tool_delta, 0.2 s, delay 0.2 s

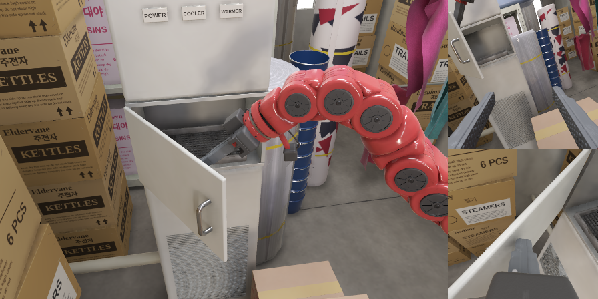R -47 400 504, -70 69 15, 24 4 97, 0. L 158 580 154, -1 7 100, 97 24 0, 80. Camera 1511, -1 59 81, 100 1 0

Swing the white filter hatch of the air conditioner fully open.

R537432544511523491500 L500500500500500500500
